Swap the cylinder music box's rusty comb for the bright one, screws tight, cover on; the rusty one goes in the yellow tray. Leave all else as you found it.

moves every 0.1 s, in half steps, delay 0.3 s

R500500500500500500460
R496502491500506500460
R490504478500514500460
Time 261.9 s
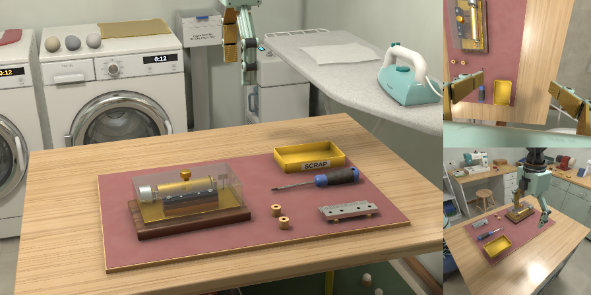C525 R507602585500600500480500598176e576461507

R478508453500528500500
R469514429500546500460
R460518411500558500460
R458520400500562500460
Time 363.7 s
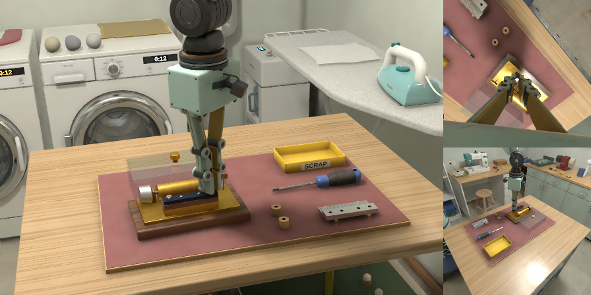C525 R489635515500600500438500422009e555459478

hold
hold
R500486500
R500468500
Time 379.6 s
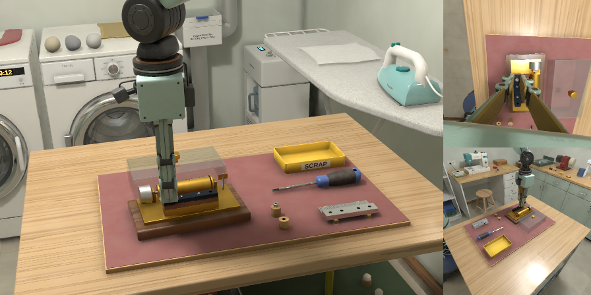C525 R469635509500600500503500600017e544466474

R500500500500580500500
R500502498500580500500
R500500500500578500500
R500498500500578500500
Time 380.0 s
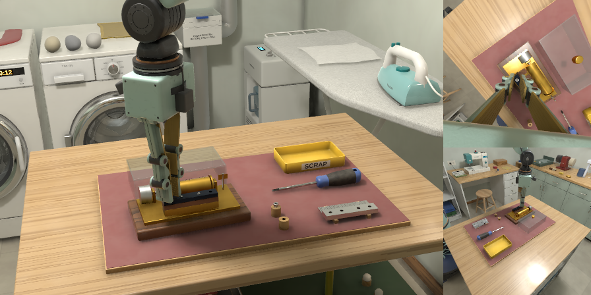C525 R469635509500600500559500580017e544466474

R500500500500580500500
R500500500500580500500
R500500500500580500500
R500500500500580500500
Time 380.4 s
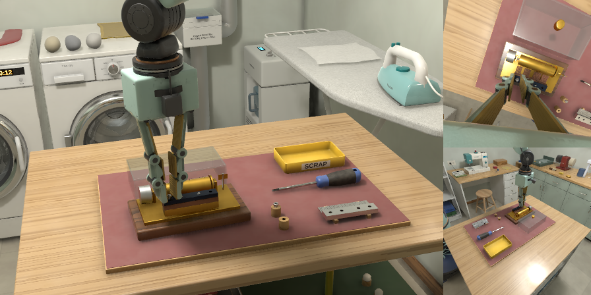C525 R469635509500600500594500533017e544466474

R500500500500580500500
R500500500500580500500
R500500500500578500500
R500502500500578500500
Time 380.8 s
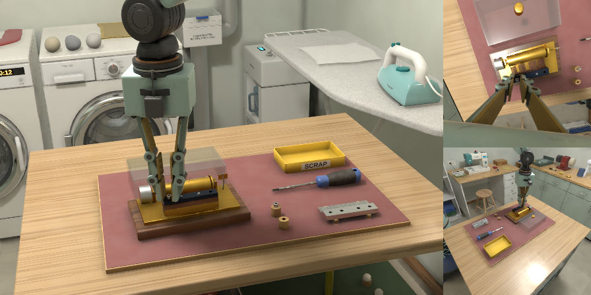C525 R469635509500600500596500473017e544466474

R500500500500580500500
R500500500500580500500
R500500500500580500500
R500500500500580500500
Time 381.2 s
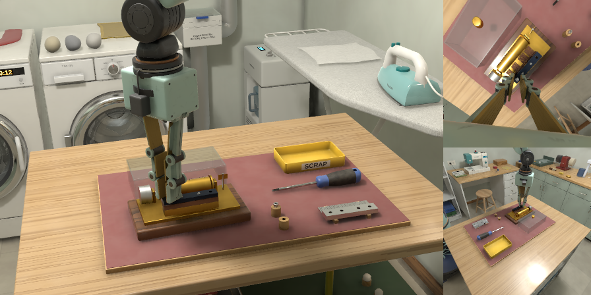C525 R469635509500600500565500424017e544467474

R500500500500578500500
R500500500500572500500
R500500500500562500483
R500500500500536500500
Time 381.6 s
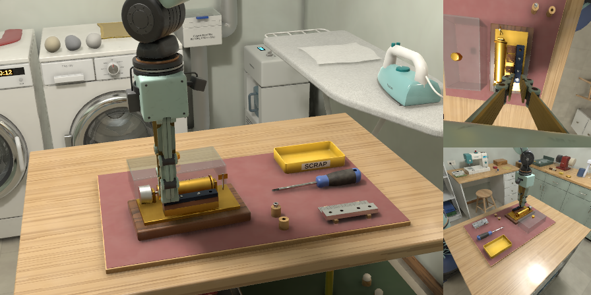C525 R469635509500600500510500400017e544466474

hold
R500500500
R500500500502494500500
R500500500500466500500
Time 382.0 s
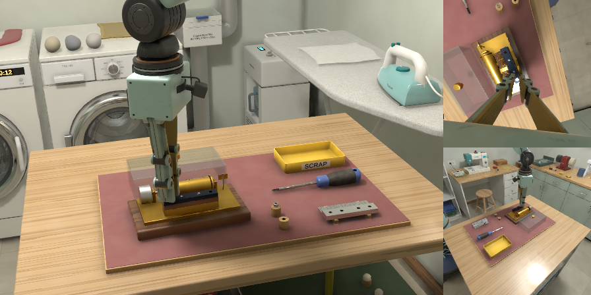C525 R469635509500600499473499404010e544466474

R500500500500434500500
R500500500500420500500
R500500500500420500500
R500500500500420500500
